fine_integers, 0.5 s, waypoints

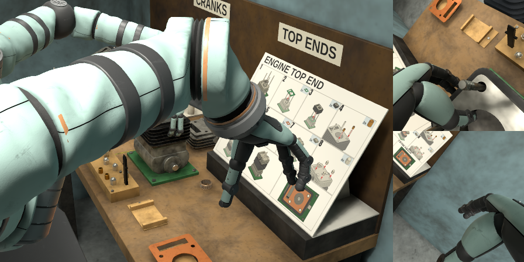R 339 -353 1162, 0 0 -100, 100 0 0, 81, tips 13 -10 103, 18 89 104, 3 90 105. L 517 304 927, -1 42 -91, 2 91 42, 34, tips 13 -19 105, 20 -66 106, 5 -66 105. Base. Camera 38 -749 1477, 42 79 -44, 89 -46 2
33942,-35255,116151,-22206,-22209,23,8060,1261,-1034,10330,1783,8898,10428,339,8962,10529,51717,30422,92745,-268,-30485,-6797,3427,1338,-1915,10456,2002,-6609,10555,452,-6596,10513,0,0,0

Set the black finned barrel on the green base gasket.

33948,-35330,116131,-22205,-22212,0,8060,1258,-1031,10331,1784,8896,10429,337,8961,10529,51591,30319,92820,-310,-30376,-7106,4950,1358,-912,10378,2001,-7255,10545,454,-7331,10514,-2,-53,0
